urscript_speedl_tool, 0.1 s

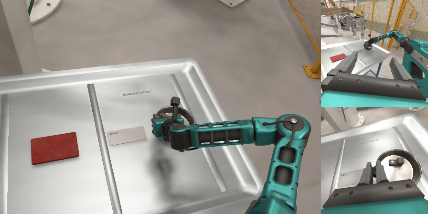R 102 794 626, -22 59 77, 96 1 26, 15. L -119 554 29, 51 13 85, 86 3 -51, 94. Camera 890, 10 76 65, 99 -13 0

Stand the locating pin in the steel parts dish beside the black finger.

speedl(in_tool([-0.012, 0.172, -0.003, -0.40, 0.00, 0.31]), a=5) # right
rq_move(255) # right
speedl(in_tool([0.000, 0.000, 0.000, 0.00, 0.00, 0.00]), a=5) # left
rq_move(0) # left
